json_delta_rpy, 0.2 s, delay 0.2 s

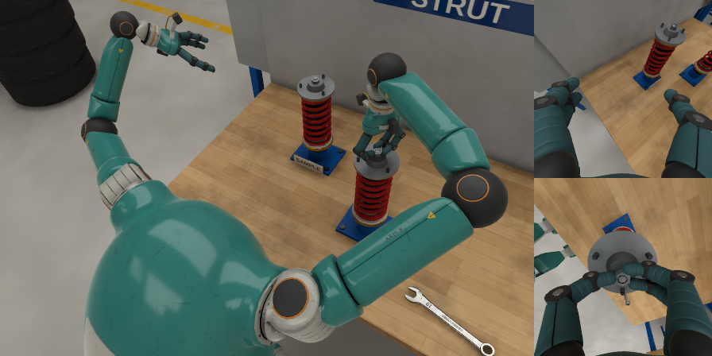R 510 -131 319, 0 0 -100, 94 -35 0, 10, tips 0 -17 129, 12 8 130, -12 14 130. L 524 443 383, 65 -45 -61, -58 -82 -1, 118, tips 0 68 145, 12 -67 146, -12 -67 147. Base. Camera -118 -428 1076, 43 47 -77, 63 -76 -12

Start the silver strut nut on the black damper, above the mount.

{"right": {"position": {"x": 0.9, "y": 0.2, "z": -0.2}, "rotation": {"roll": 0.0, "pitch": -0.4, "yaw": -24.1}, "grip": 0.00}}
